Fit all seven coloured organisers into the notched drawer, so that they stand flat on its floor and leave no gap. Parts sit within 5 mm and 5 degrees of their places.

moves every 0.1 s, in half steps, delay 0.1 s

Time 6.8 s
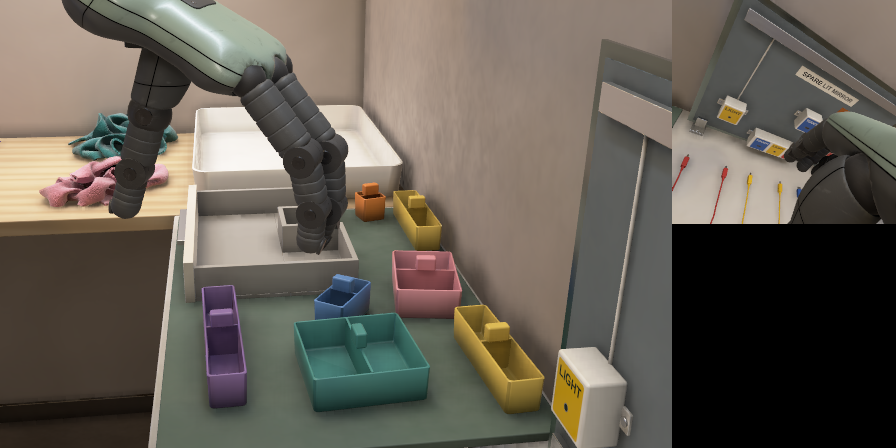C521 R484541376500600500598500480115t519487648i527625649m505626650r484626645e398542408

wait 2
Ri501500500m501500500r500488501
Ri502500500m502500500r500451492
Ri503500500m502500500r502430465
Rm502500500r503442438
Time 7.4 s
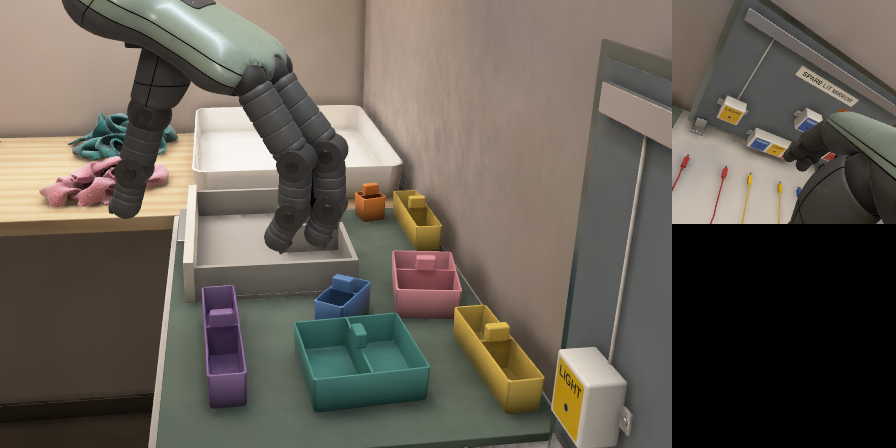C521 R484541376500600500598500480115t519487648i529625649m507626650r483590642e398542408

Rr503474446
Rr501495471
hold
Ri500499500
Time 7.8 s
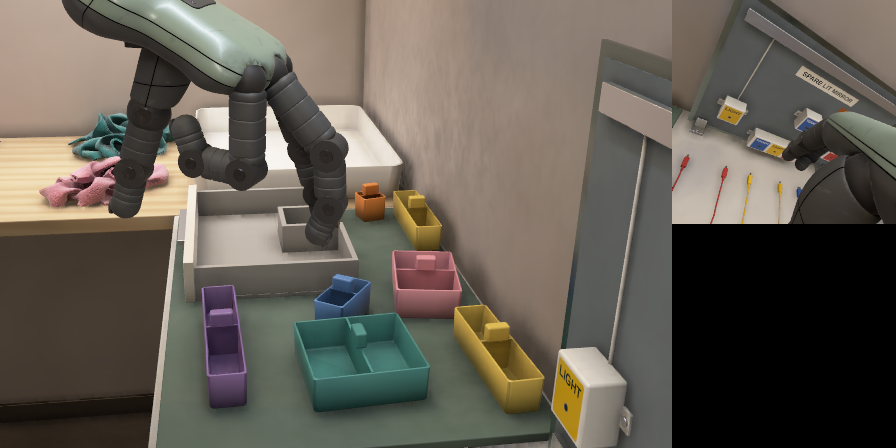C521 R484540376500600500598500480115t519487647i530625649m508626650r486548581e398542408

R500500502t500504501i500494501m500496500
R498500504t500507501i500491501m500493500
R496502510t500510501i500489500m500490500
R494504518500498500500t500510500i500490500m500490500
R493516528t500510500i500490500m500489500
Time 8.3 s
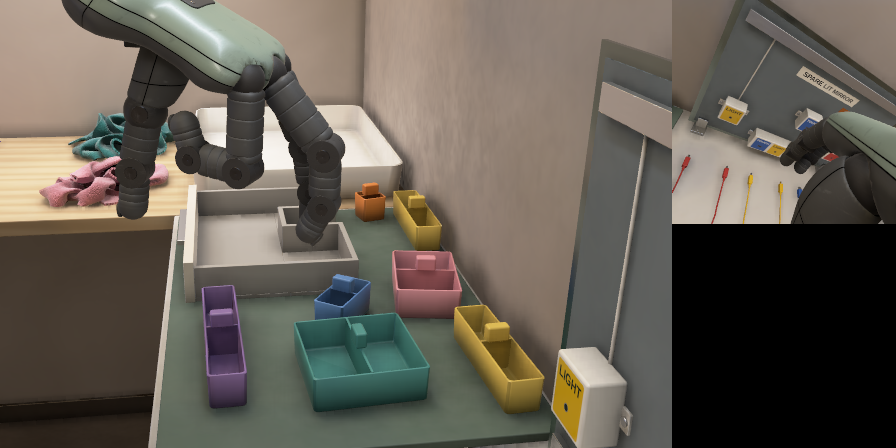C521 R483541377500600500598500480103t520494649i530615650m508619650r487548580e398542408

R489536536500498500500t500510500i500490500m500489500
R489558540500496500500t500510500i500489500m500489500
R489576542t500511500i500489500m500489500
R487588542500498500500t500511500i500489500m500489500
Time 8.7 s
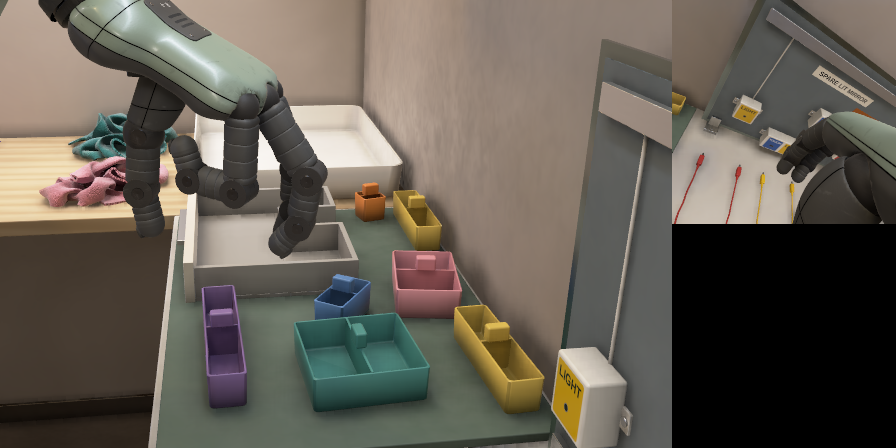C521 R481548384500600500598500483077t520507649i530601650m508604650r487548580e392547414

R487594542500496500500t500510500i500490500m500489500
R487596540t500510500i500490500m500490500
R487594542500498500500t500509500i500489500m500490500
R487594542500498498500t500510500i500494500m500489500
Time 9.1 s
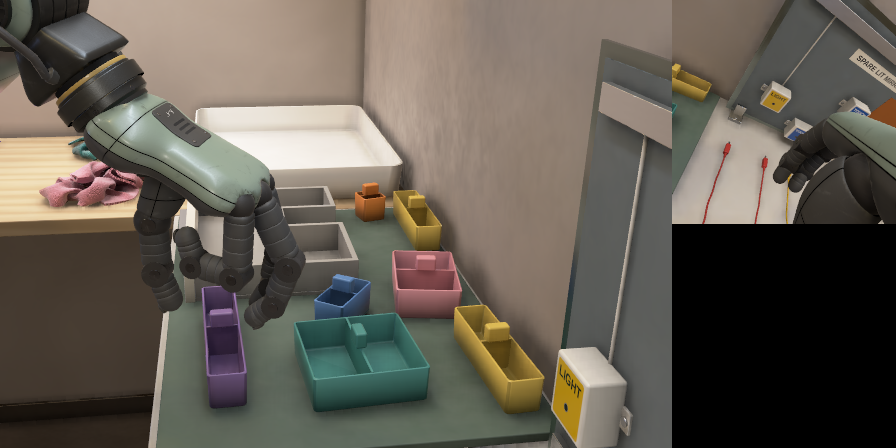C521 R479568394500600500599500485050t520520649i530588650m508590650r487548580e379553423

R489592540500496498500t500510500i500494500m500495500
R489582536t500509500m500495500
R491568530500498500500t500504500m500496500
R494546520i500498500m500499500
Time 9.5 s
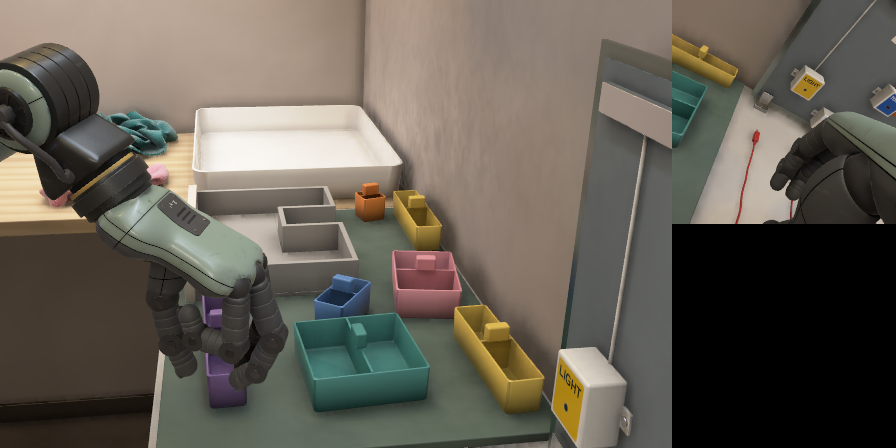C521 R476588402500600500599500487029t520532649i530579650m508581650r487548580e368556429

R496524510t500506499i500496499m500497499r500500498
R500510504t500501500i500499500m500499500r500500499
hold
Rr500500501
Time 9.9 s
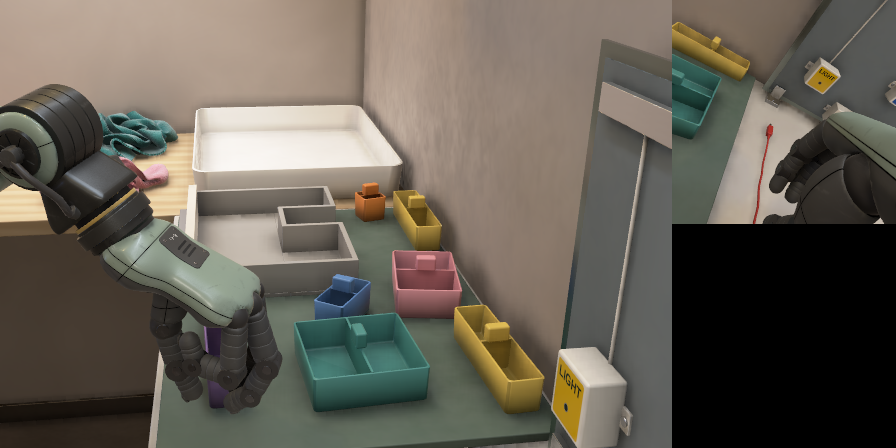C521 R475595405500600500599500487021t520536648i530576650m508578649r487548579e365556430

hold
hold
B502500504
B508500514
B516500527
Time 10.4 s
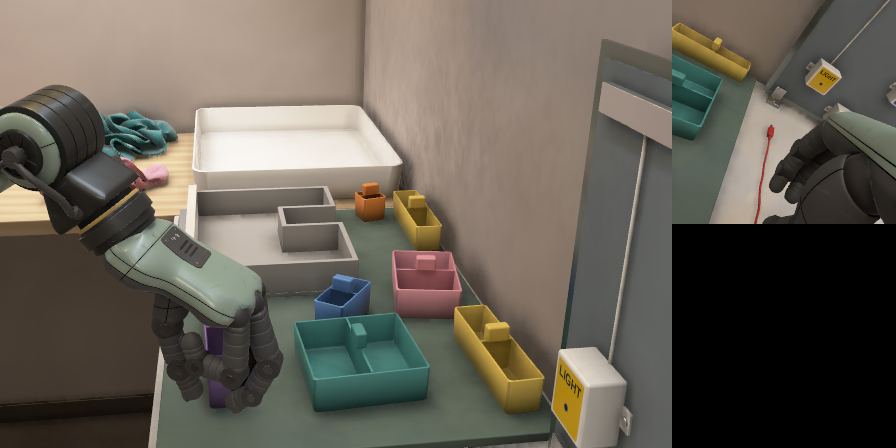C521 R476595406500600500599500488024t520534649i530577650m508578650r487548580e365556430

R504502502500498500500 B523501539
B529501549
B532502554
B534502557
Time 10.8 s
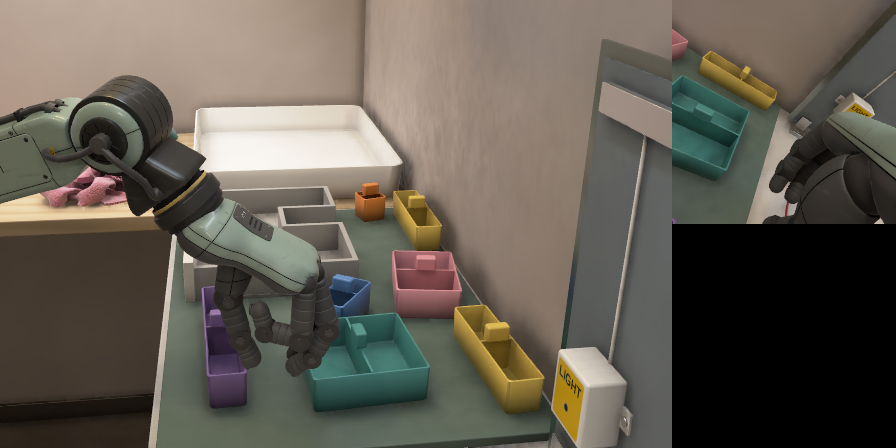C521 R490595423500600500600500502024t520534649i530577650m508578650r487548580e375556432

B533502556
B531502551
B527501545
B521501534
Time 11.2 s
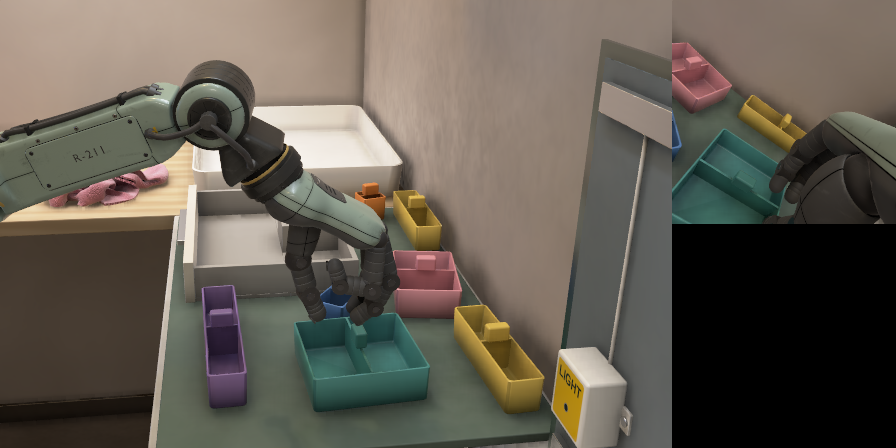C521 R504595449500600500598500518024t520534649i530577650m508578650r487548580e389556438

B513501523
B506500511
R496496496
hold
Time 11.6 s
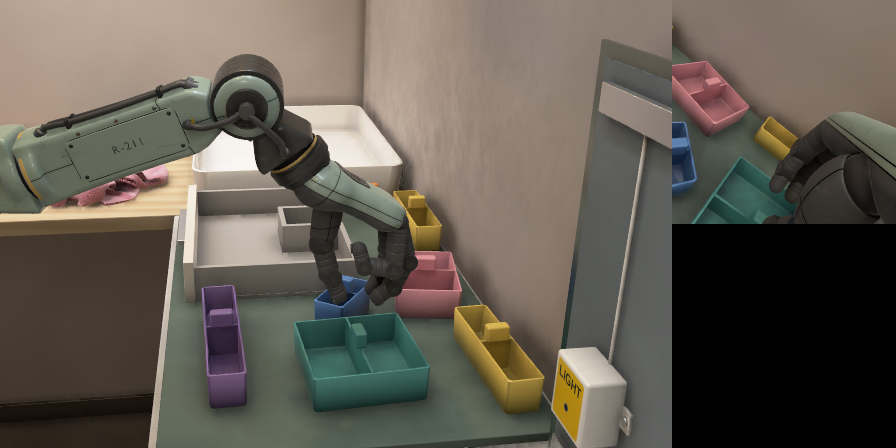C521 R508595458500600500597500524024t520534649i530577650m508578650r487548580e396556441

hold
hold
hold
hold
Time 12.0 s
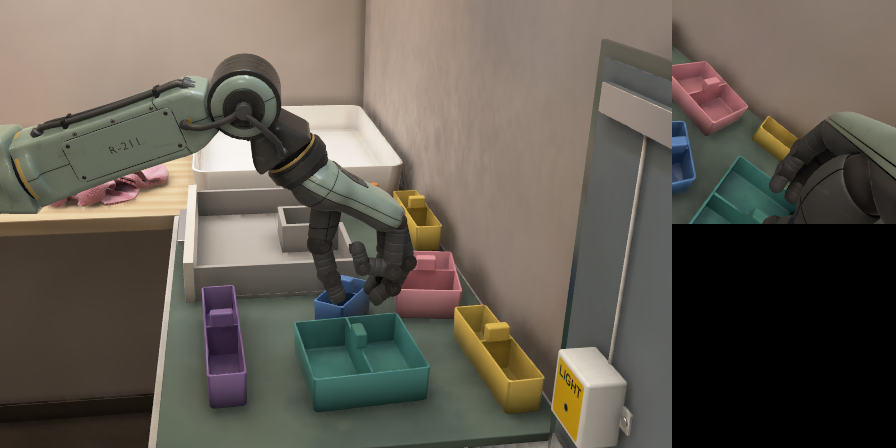C521 R508595457500600500597500524024t520534649i530577650m508578650r487548580e396556441

hold
R500504498
R504512498
R506528496
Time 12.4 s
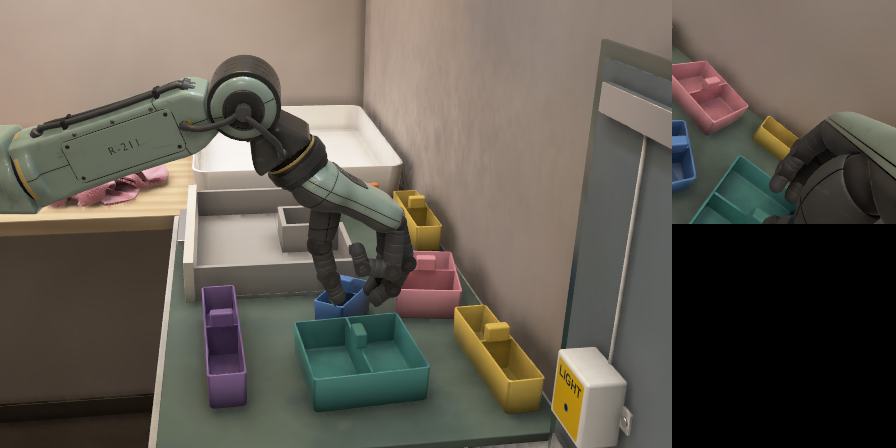C521 R508596457500600500597500524024t520534649i530577650m508578650r487548580e396556441

R506540496500502500500
R504546496
R502546498t500503500i500498500m500498500
R500532500t500506500i500494500m500495500
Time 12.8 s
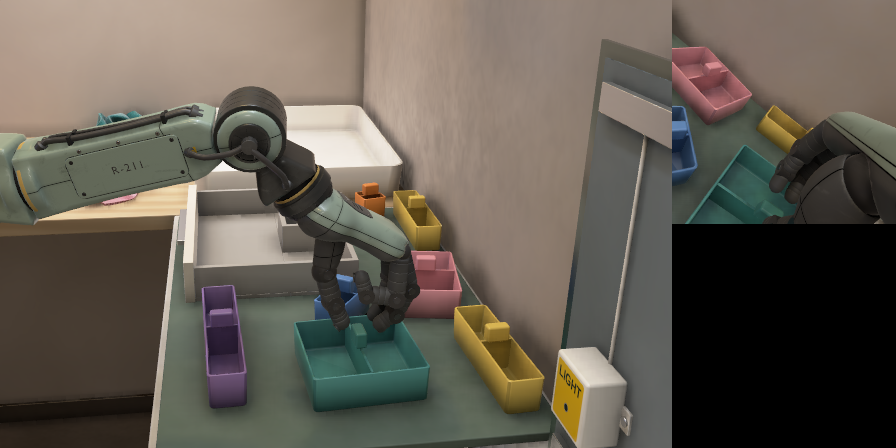C521 R509604456500600500597500523024t520535649i530577650m508578650r487548580e396556441

R500516500500500500500m500495500
R500506500t500505500i500494500m500495500
R500504500i500494500m500495500
Rt500500499i500499500m500495500
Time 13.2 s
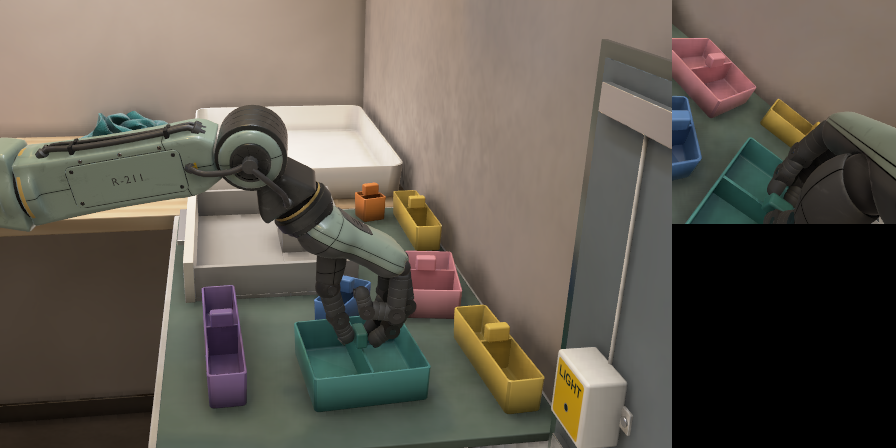C521 R509608456500600500597500523012t520540649i530571651m508572650r487548580e395556441

Rt500503499i500497499m500499499
Rt501512497i499494498m500497498r500500498
Rt502521494i499491497m500494497r500500496
R500498500t502525491i498488495m499490495
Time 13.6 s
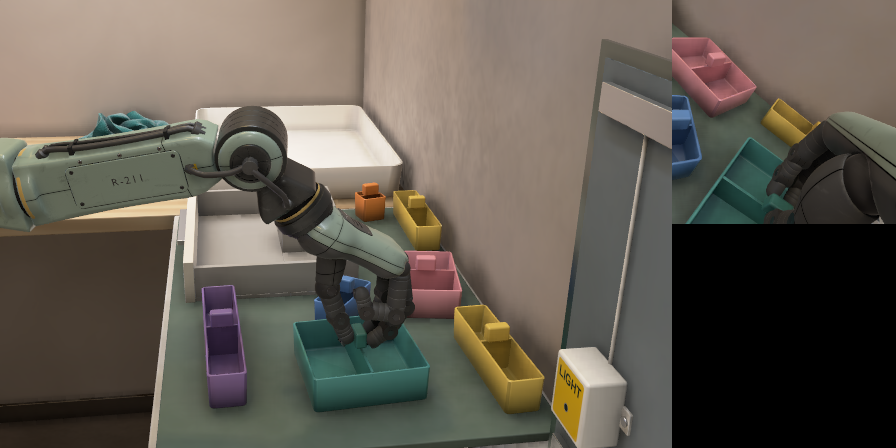C521 R509608456500600500597500523010t520541649i531569650m508570650r487548579e395556441

R500490500r500500496
R500476502i497487495m499489495r500500497
R498446506500498500500r500500497
R496418512500494500500t503523492r500501497
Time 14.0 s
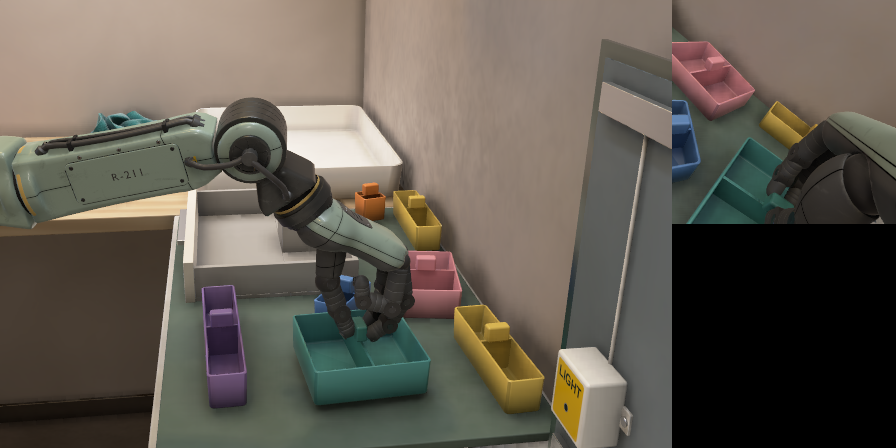C521 R509605456500600500597500523008t519542648i530569650m508570650r487548574e395556441

R493414524500484500500
R489426538500476500500r500501497
R485454550502470498500
R481480558502464498500r500501497
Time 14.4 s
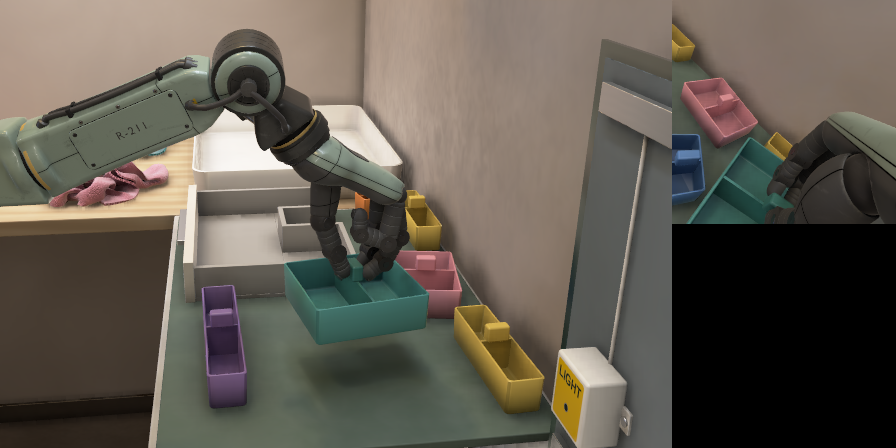C521 R507588463501600500593499536008t519542649i530569650m508570650r487549570e398556442

R479494561502462500500
R481496560502464500500
R481498560502464500500r500502499
R481498560502464498500
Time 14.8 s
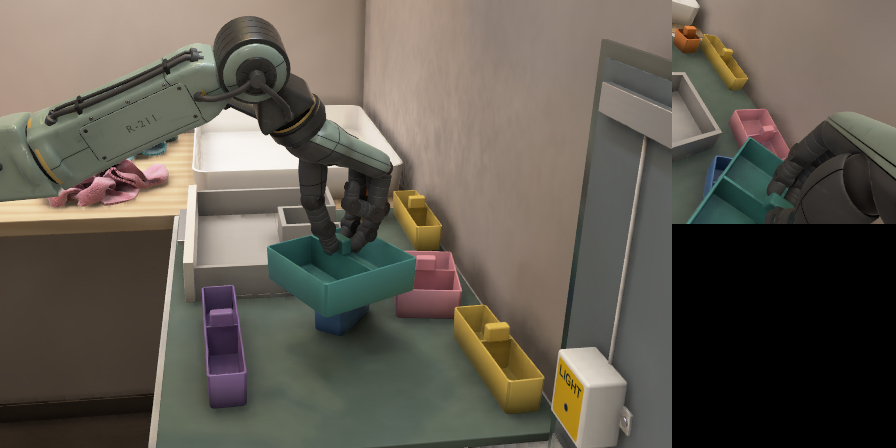C521 R503587476502600501580498560008t519542649i530569650m508570650r487550568e399556443

R479500561502462498500
R479500559504464500500
R481498558504464500500
R481498558502464500500
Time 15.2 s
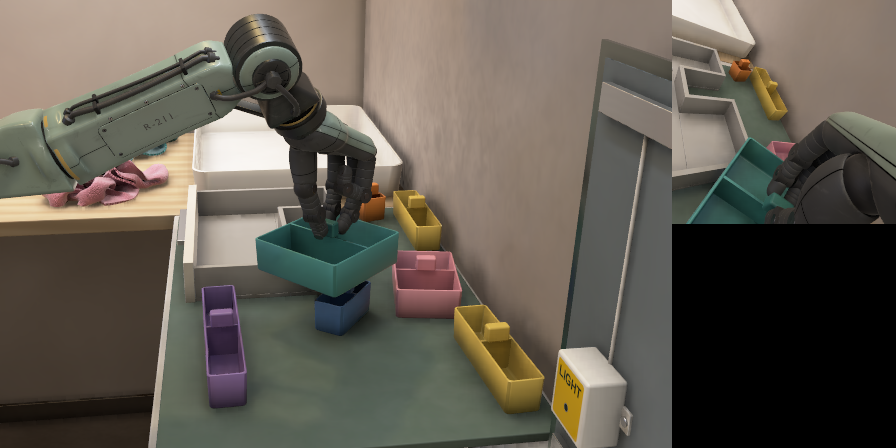C521 R498587489502600503560497580008t519542649i530569650m508570650r487552567e402555444

R481498560502464500500
R479500561504464500500
R481500558504464500500
R481498558504464500500
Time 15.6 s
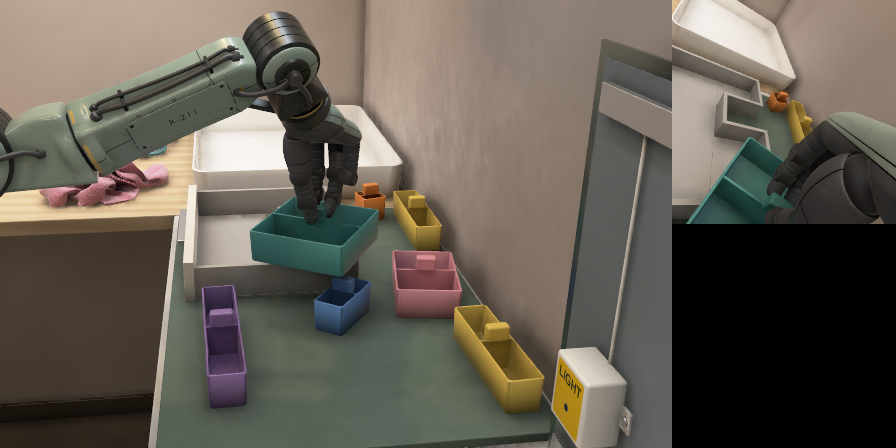C521 R494587503502600504535495593008t519542649i530569650m508570650r487552567e407554447

R481498558502464500500
R481498558502464500500
R481498558504464500500
R481500556504464502500
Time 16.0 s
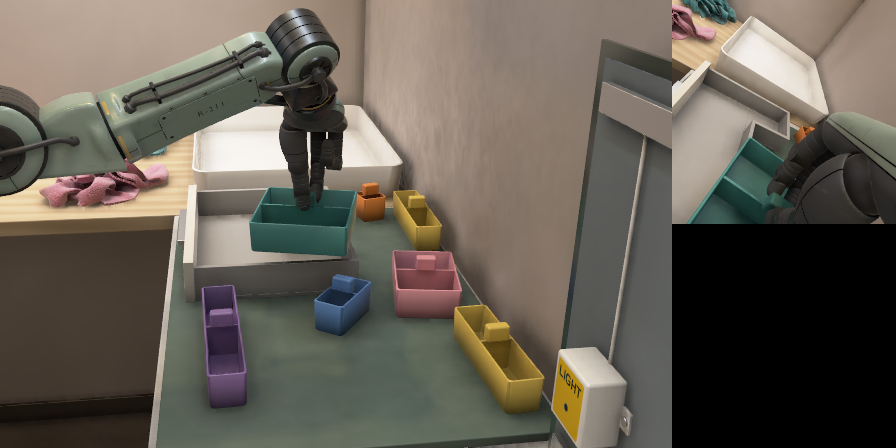C521 R490587516501600506508494599008t519542649i530569650m508570650r487552567e413552452

R483510552502468502500
R487518542502474500500
R493522526502484500500
R496520512502492500500
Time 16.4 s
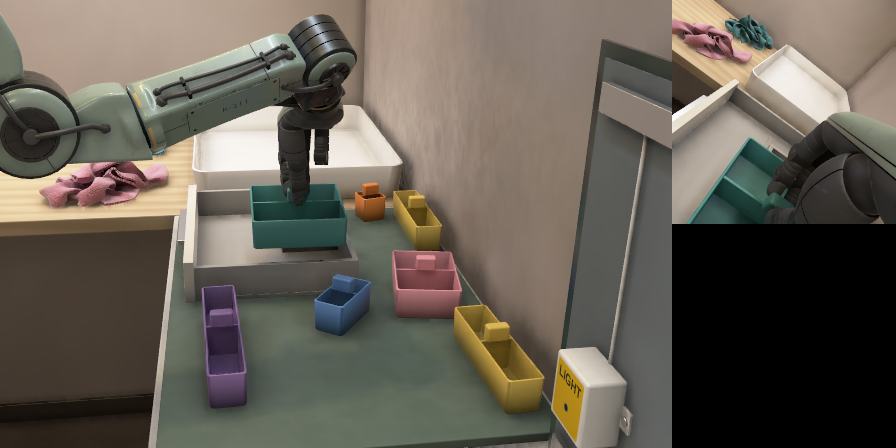C521 R487590527499600507486493599008t519542649i530569650m508570650r487552567e419549457

R496512502
R498502500
hold
hold
R504498500500502500500
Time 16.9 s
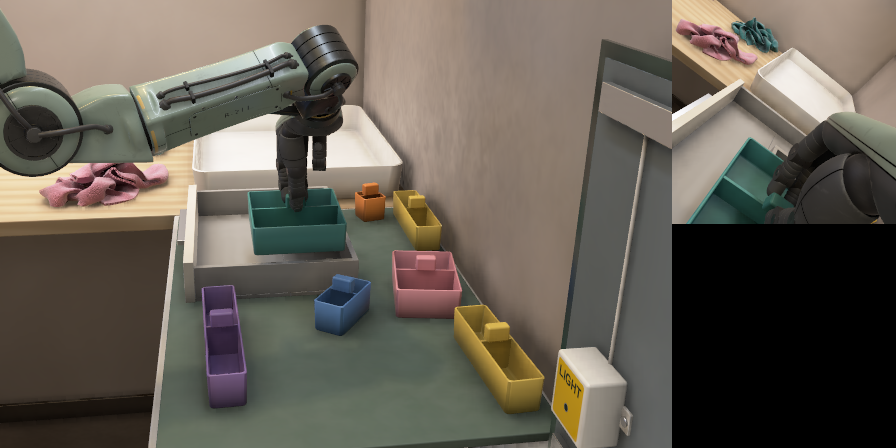C521 R486592528499600508484492598008t519542649i530569650m508570650r487552567e420548458

R506498498
R504504498500502500500
R500510498
R498512500
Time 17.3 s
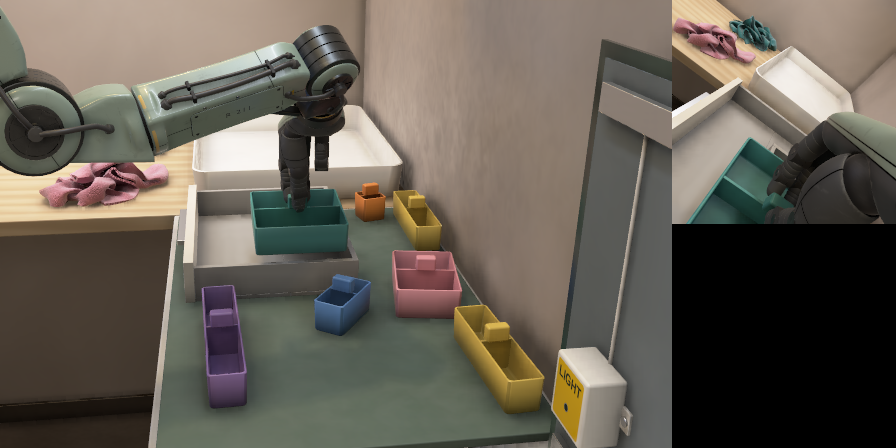C521 R487593527499600508485492599008t519542649i530569650m508570650r487552567e420548458

R500510500
R500506496
R502502490
R502500490
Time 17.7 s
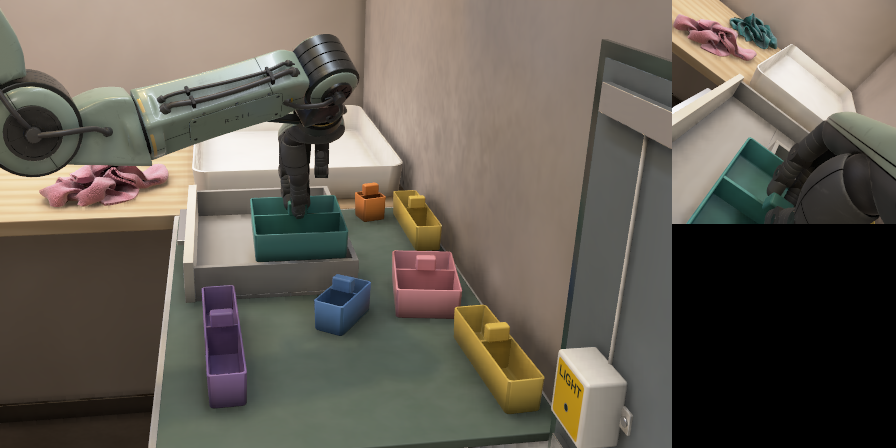C521 R487595527499600508485492599008t519542649i530569650m508570650r487552567e420548458

R502500492
R500502496
R498506498
R498512502496500500500
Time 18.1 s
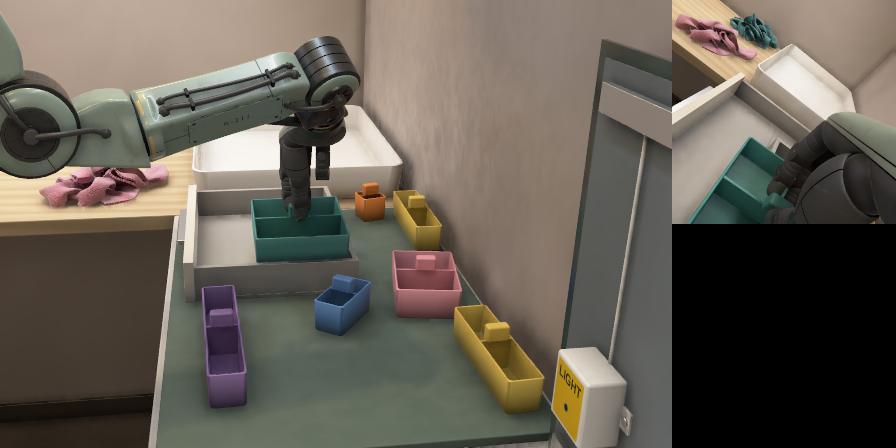C521 R487595526499600508485492599008t519542649i530569650m508570650r487552567e420549457

R500516504494500498500
R500520506494500498500
R502524506492500498500
R504526506
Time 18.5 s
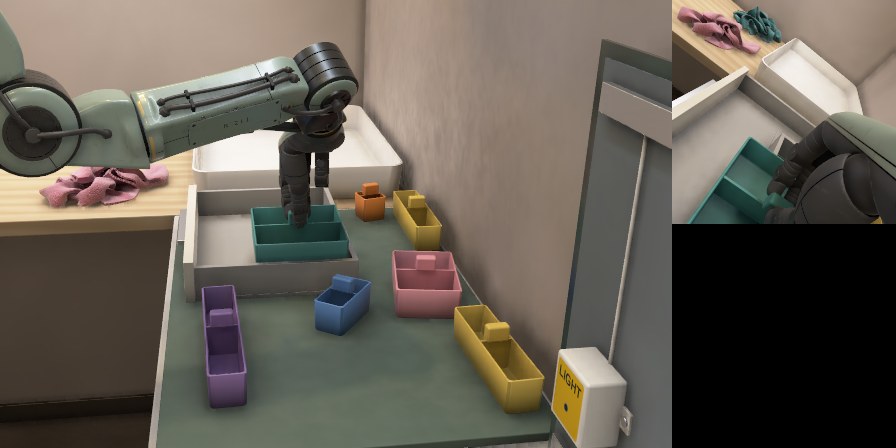C521 R487599526499600505485495599008t519542649i530569650m508570650r487552567e420548458

R508526506
R506520504
R504514500
R502510500
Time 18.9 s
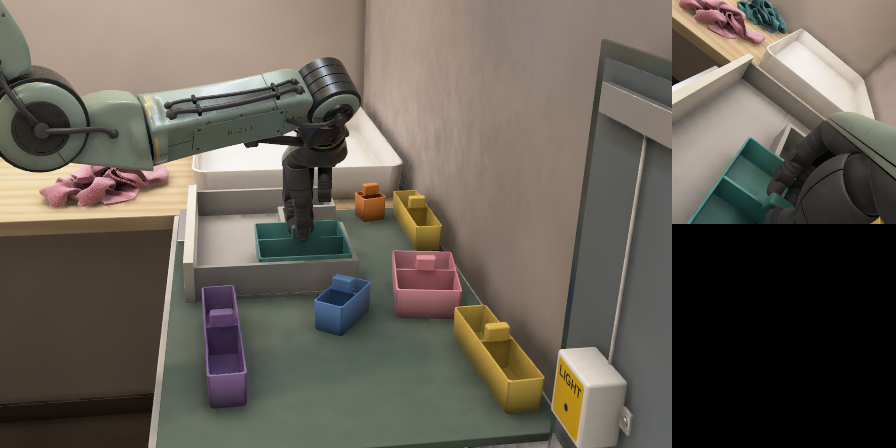C521 R488605527500600502485498599008t520542649i530569650m508570650r487552567e421547459

R502508500
hold
R502502500498500500500
hold
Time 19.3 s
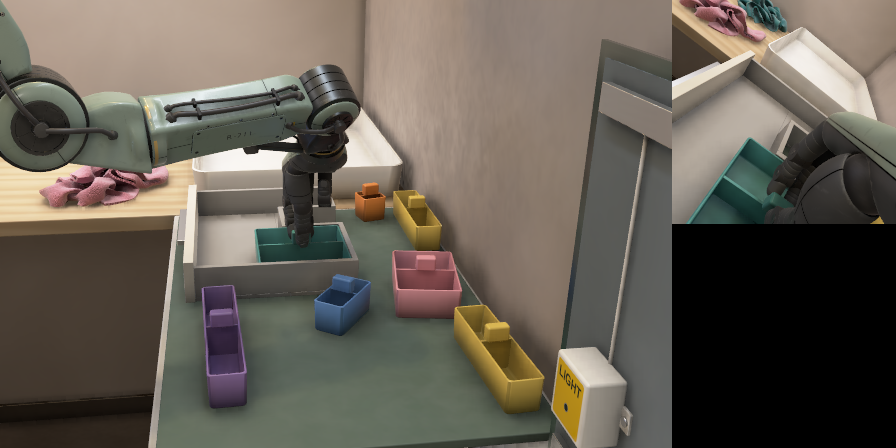C521 R488607527500600502485498599008t520542649i530569650m508570650r487552567e421547459

hold
R500500500
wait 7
Rt502522492m500490495
Rt501510497i499494498m500495498
Rt500499500i500501500m499500500
Rm499501500
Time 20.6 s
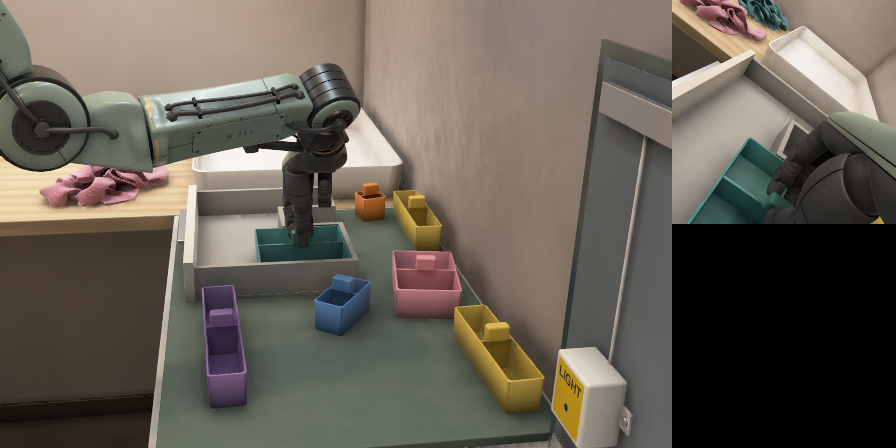C521 R488607528500600501485499599010t520541649i530570650m508570650r487552567e421547460

Rm500501500
Rt500500499i500501500
Rt500499500i500501500m500501500
Rt500497500i500503500m500503500
Rt500499500i500501500m500501500
R500494500t500497500i500504500m500504500r500499502
R500484498t500496500i500505500m500504500r500497507
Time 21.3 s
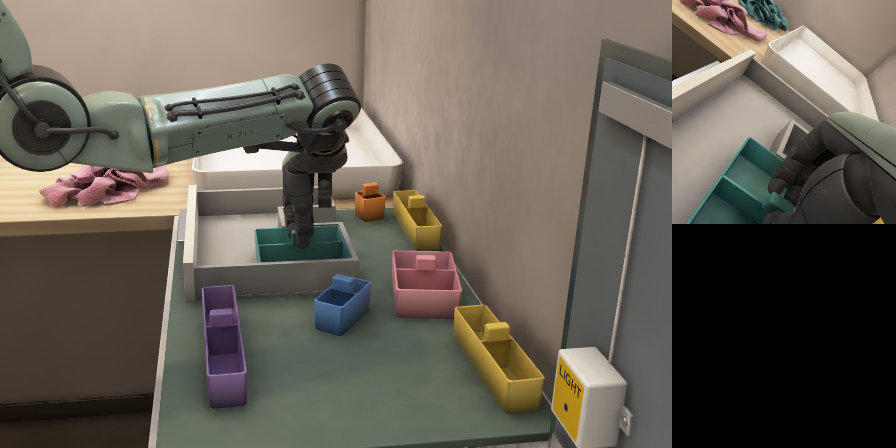C521 R488607527500600501485499599016t519538649i530573650m508574650r487552567e421547460

R498468490r500497508
R494454480500500498500t500498500i500502500r500498508
R487458462r500499505
R476476439500498496500r500500504
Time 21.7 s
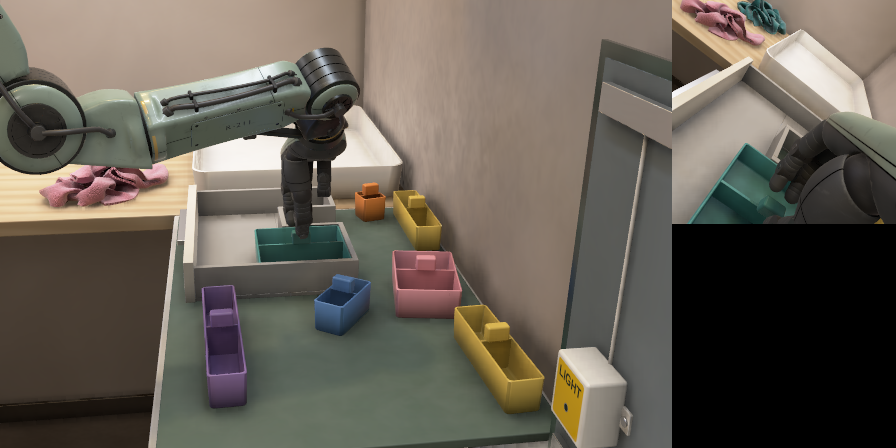C521 R488600525501600502485499599024t519535649i530578650m508577650r487549576e420548458

R470492419500498494500
R468500409500498494500
R468502405500498494500
R466502403500498494500
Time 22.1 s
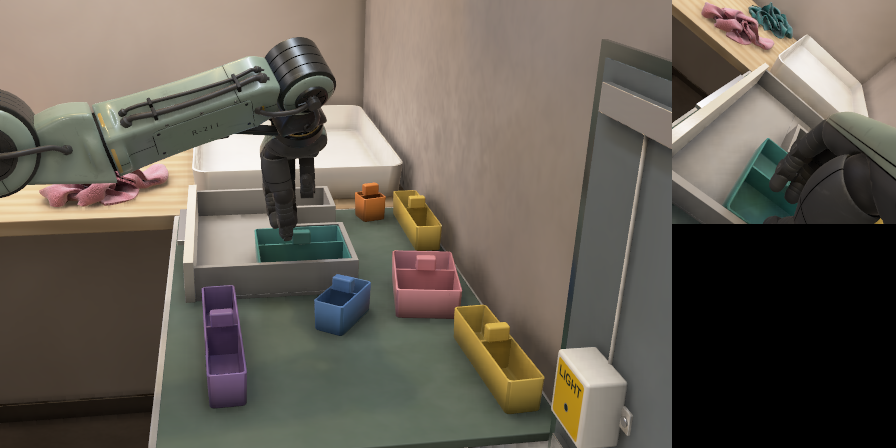C521 R482597509505600502484499599024t519534649i530578650m508578650r487549580e410553450

R466502403500498494500
R466502403500498492500
R466502403498498492500
R466502405498498494500
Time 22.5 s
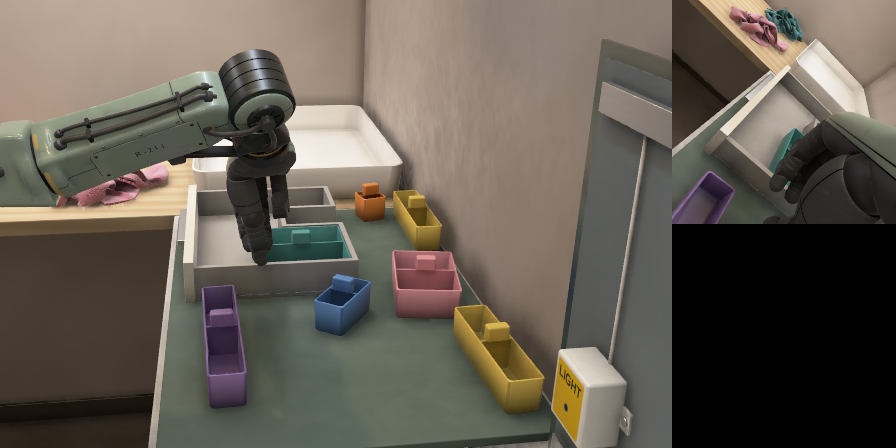C521 R475597488511599504482498598024t519534649i530578650m508578650r487549580e396556443

R470506413498498494500
R474514427498498496500
R483518448498500498500
R491520472498500498500
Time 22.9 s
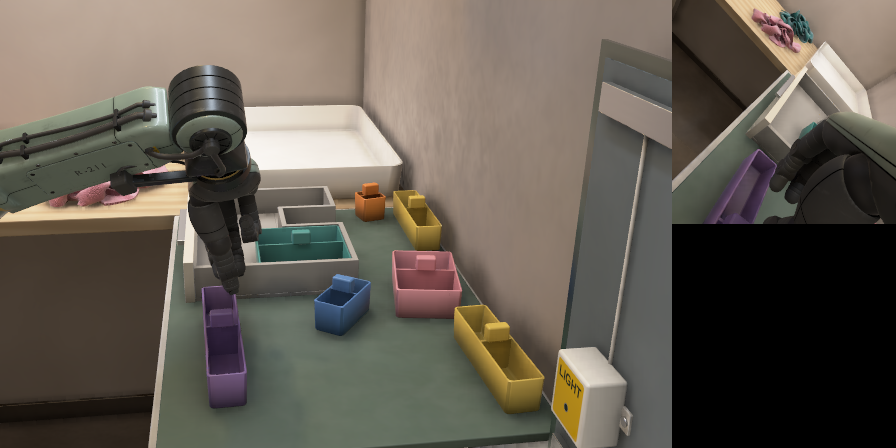C521 R469598469516599504481499598024t519534649i530578650m508578650r487549580e386557441

R496516488
R498508496
hold
hold
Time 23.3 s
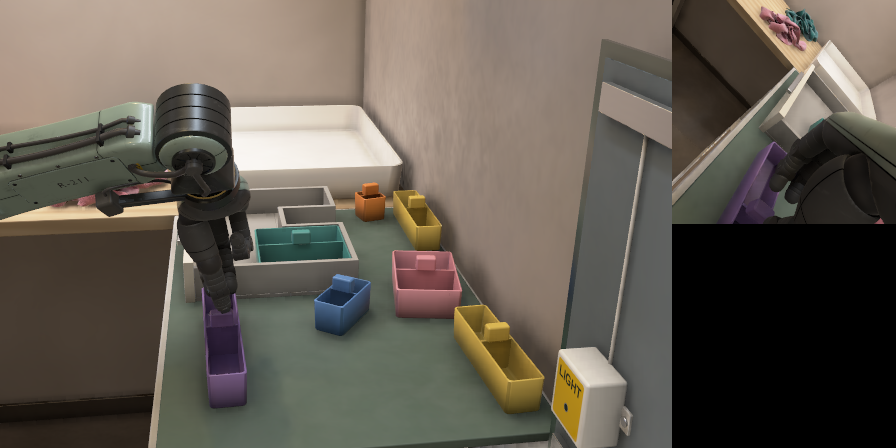C521 R467601465517598503481500598024t519534649i530578650m508578650r487549580e384557441

hold
R500506500
R500512500t500501500i500498499m501498500
R500524502t500503499i500497499
R500534502t501507499i500495499m500497499r500500498
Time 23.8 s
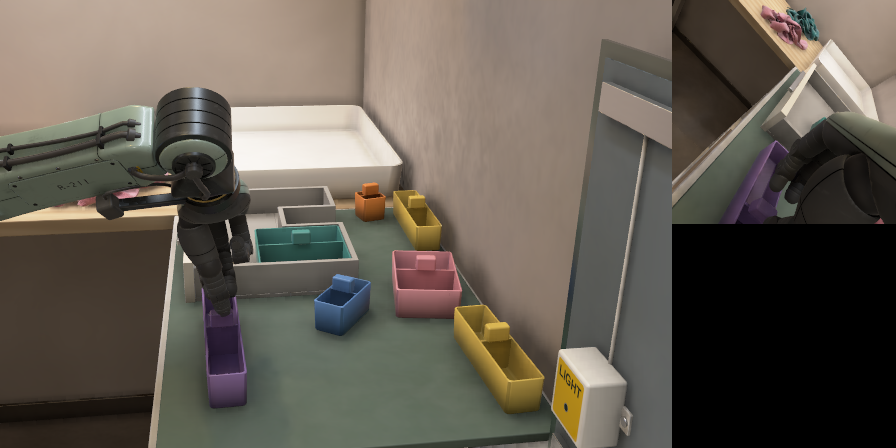C521 R467602465517598503481500598024t519535649i530577650m508577650r487549580e384557441

R498528500t500502500i500498500m500497500r500499500
R498516498t500502501i500497501m500495500r500500501
R500508500t500502501i500497501r500500501
R500504500t500503500i500495500m500495500
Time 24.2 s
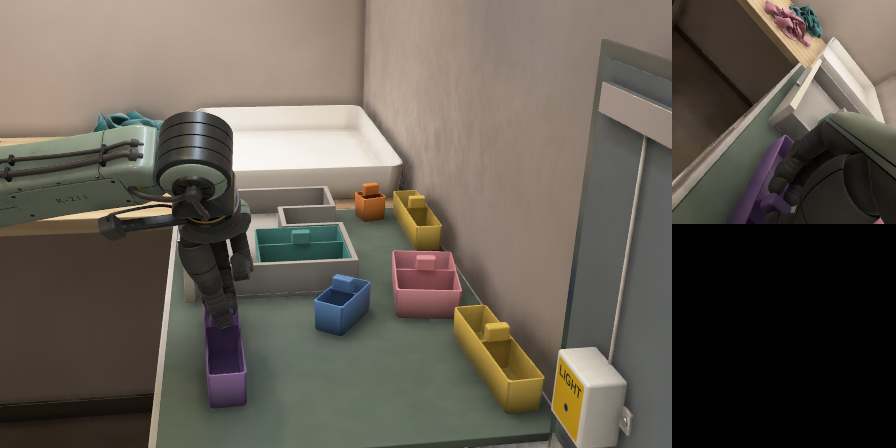C521 R467608466517598503481500598016t520538648i530574650m508573650r487548579e383557441

Rt500505500i500494500m499500500
Rt500502499i500498499m500499499
Rt501510497i499495498m500495498r500500498
Rt502519493i498492496m500491496r500500496
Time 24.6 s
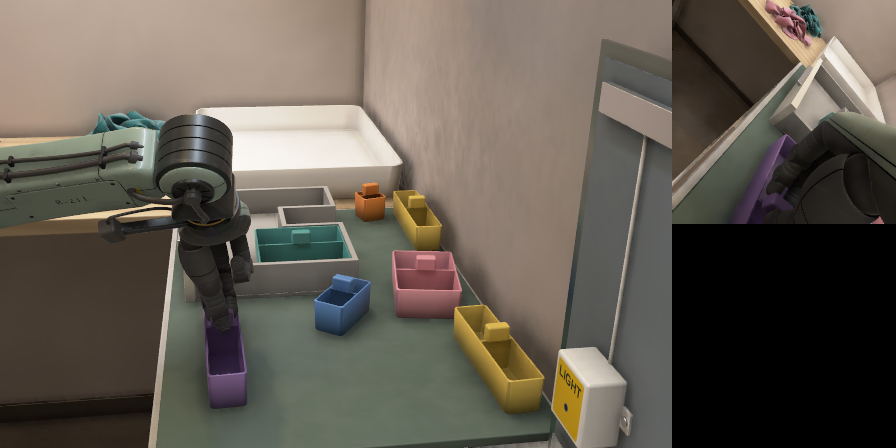C521 R467608466517598503481500598011t520540649i531570651m508571650r487548580e383557441

R500498500t502523492i498489496m499489495
R500488500r500500496
R500472502r500500497
R500442510500502500500i498489496r500500497
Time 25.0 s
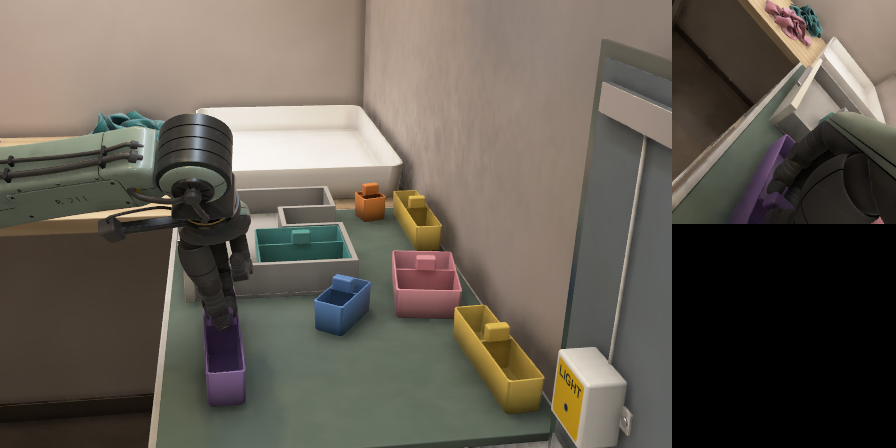C521 R467607466517598503481500598009t520542648i530570650m508570649r487548575e383557441

R500416520500508500500r500501497
R501416544500518500500
R500432568500526502500r500501497
R500460586502532502500
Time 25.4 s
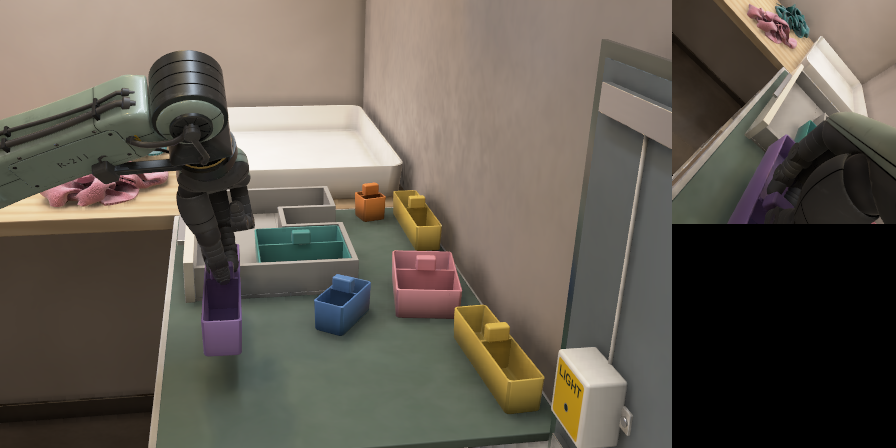C521 R468592471518598502488500599009t520542648i530570650m508570649r487549571e383557441

R502486594502536500500r500501497
R500498596502538498500
R500500594502538498500
R502500592502536498500r500501499
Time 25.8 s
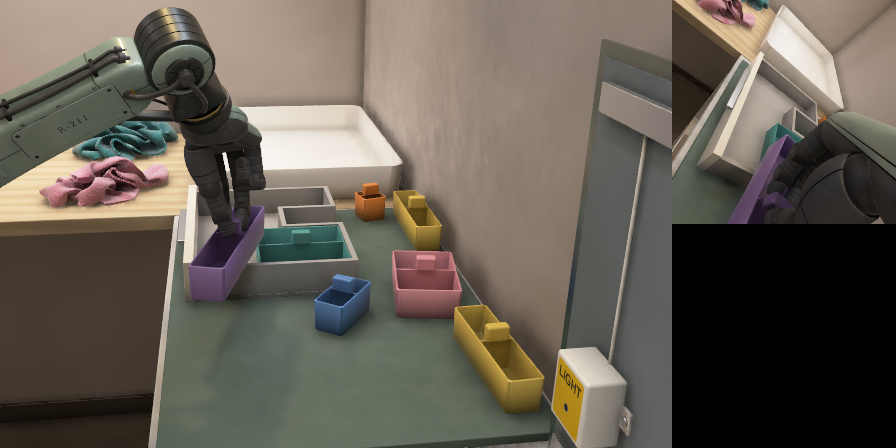C521 R468587490517599497515501599009t520542648i530570650m508570649r487550568e380557440

R502500592504536498500
R502500594504538498500
R502502596502538498500
R502502598502538498500
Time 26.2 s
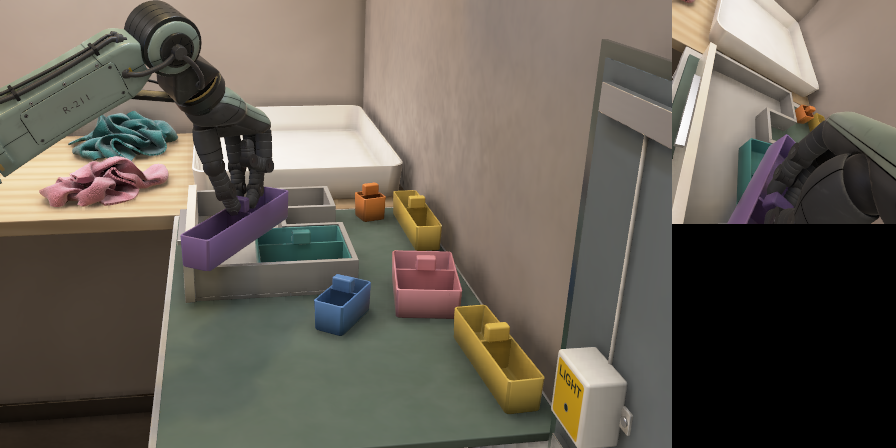C521 R468587510515599493542500591009t520542648i530570650m508570649r487551567e383557441

R502500598502538498500
R502500598502538498500
R502500598502538500500
R502500596500538500500
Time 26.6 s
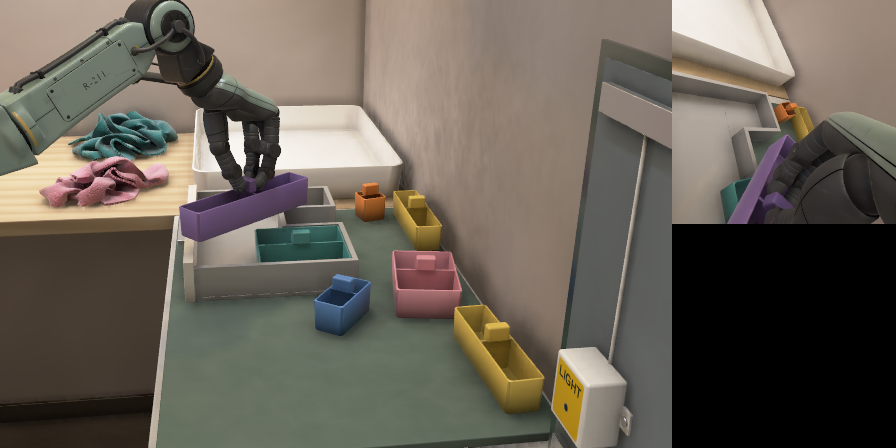C521 R468587531513598489566500575009t520542648i530570650m508570649r487551567e391556450

R504500596500538498500
R502500596502538498500
R502498596502538498500
R502498592502536498500
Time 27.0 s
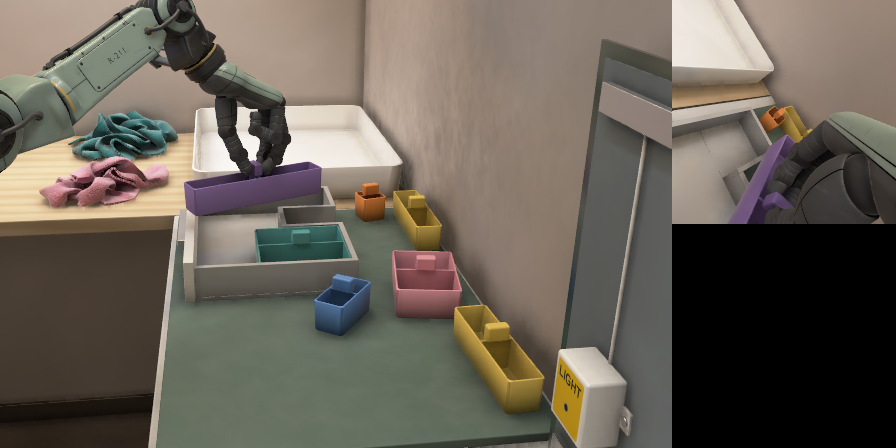C521 R469587553510598485585499552009t520542648i530570650m508570649r487551567e399552469

R502498588502534500500
R502500582502532500500
R502506572500528500500
R501512554500522500500
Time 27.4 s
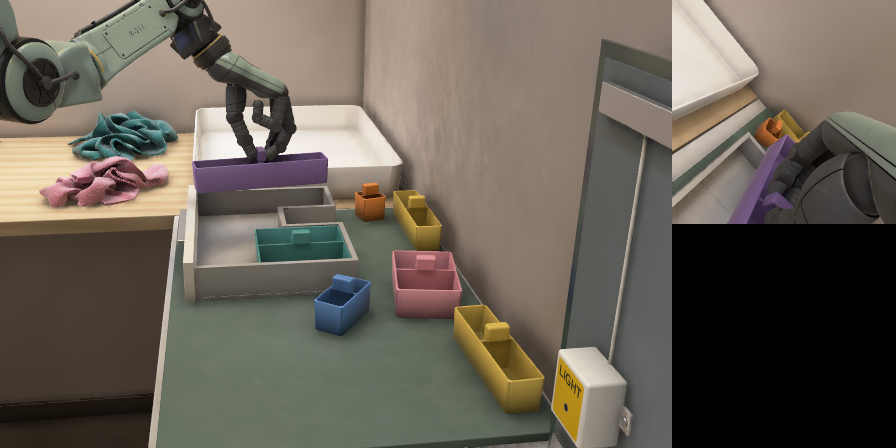C521 R469587572506598483596499528009t520542648i530570650m508570649r487551567e404541490

R501518532502512500500
R498516514502506500500
R500508504
R500500500
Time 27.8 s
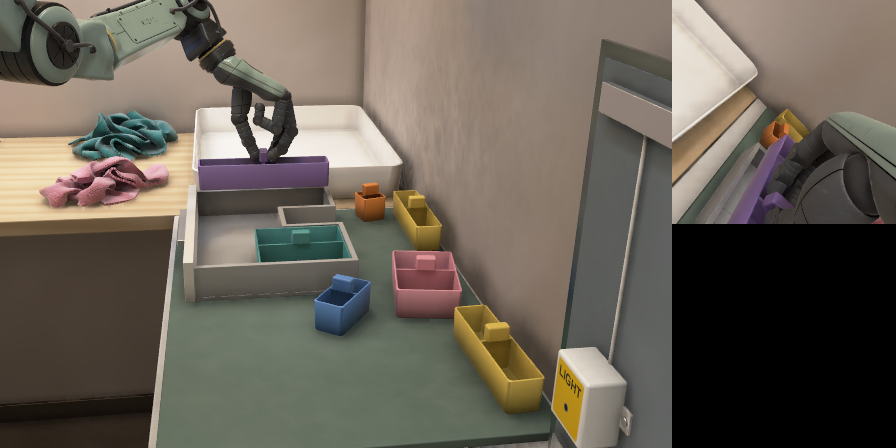C521 R469591580504598483599499516009t520542648i530570650m508570649r487551567e406534501

hold
hold
R500506498500498500500
R500512496
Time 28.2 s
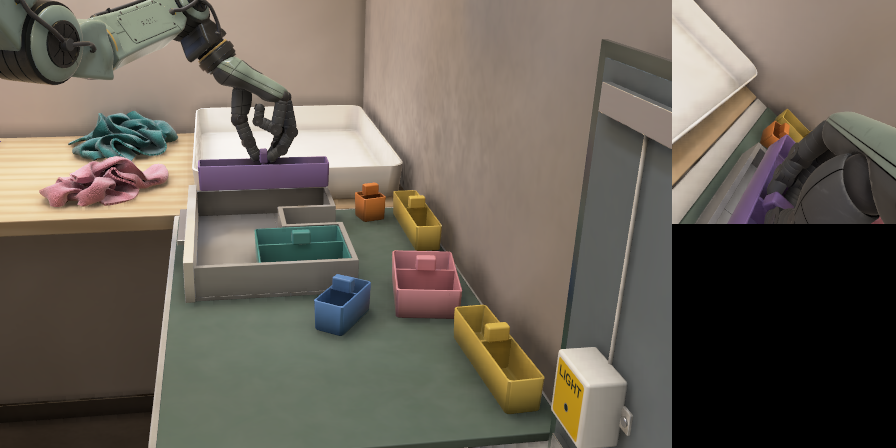C521 R469591581504598483599499516009t520542648i530570650m508570649r487551567e406534501

R496512496
R494508498
R490506498
R490504498
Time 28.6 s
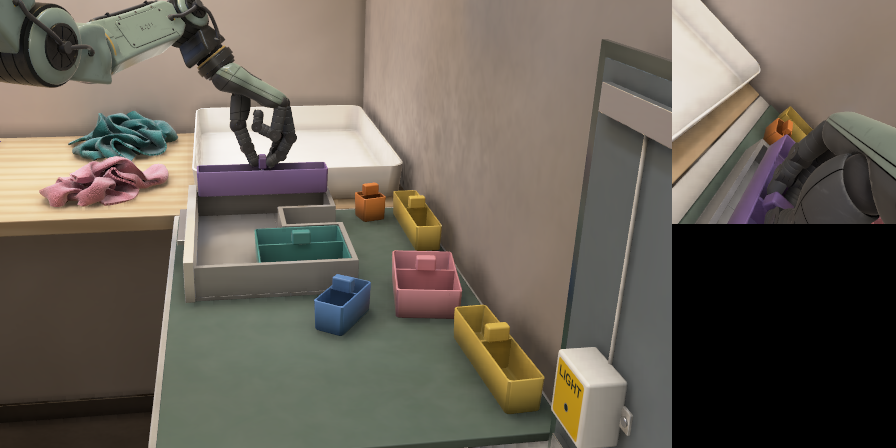C521 R469594580504598483599499517009t520542648i530570650m508570649r487551567e406535500

R494506500
R498512498
R500522498
R502530500
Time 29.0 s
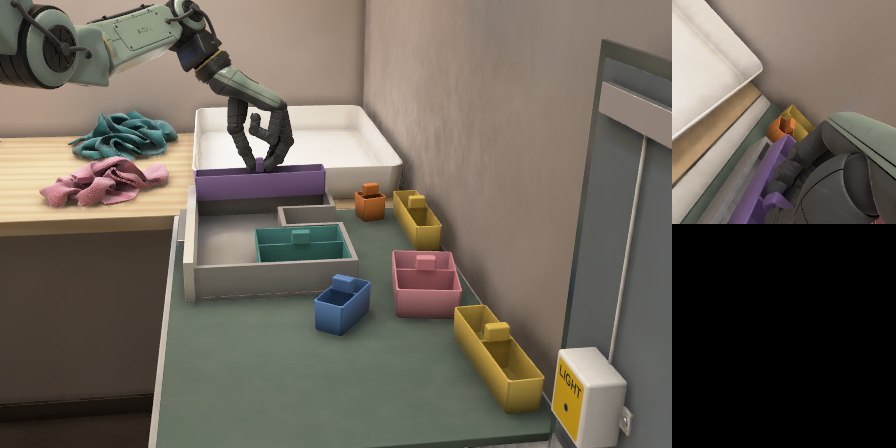C521 R468596580504598483599499517008t520542648i530570650m508570649r487551567e405535500

R500534504
R500534508
R500530508
R500522504
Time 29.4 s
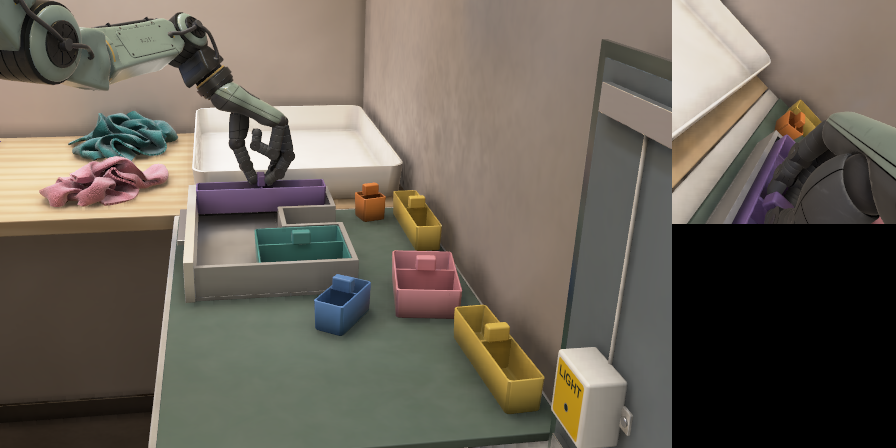C521 R468603581504598483599499517008t520542648i530570650m508570649r487551567e406533502

R500514502
R500508500
R500504500
hold
